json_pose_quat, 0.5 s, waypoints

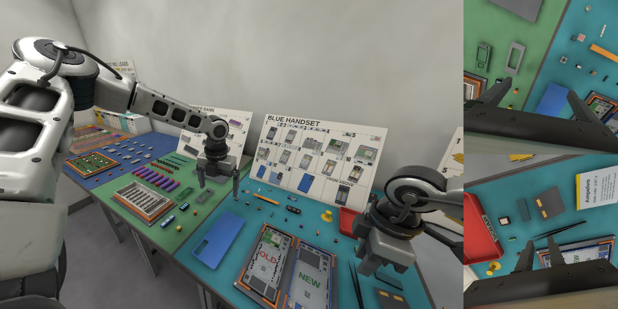R 437 -109 52, 0 1 -100, -100 1 0, 27. L 449 289 85, 0 0 -100, 15 -99 0, 110. Base. Camera 119 46 421, 77 45 -46, 50 -87 0
{"right": {"position": [0.437, -0.109, 0.052], "rotation": [0.001, -0.702, 0.712, 0.003], "gripper": 0.027}, "left": {"position": [0.449, 0.289, 0.085], "rotation": [0.000, 0.997, 0.077, 0.000], "gripper": 0.110}, "base": [0.000, 0.000, 0.000]}

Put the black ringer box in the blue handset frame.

{"right": {"position": [0.503, -0.157, 0.041], "rotation": [0.000, -0.706, 0.709, -0.001]}}
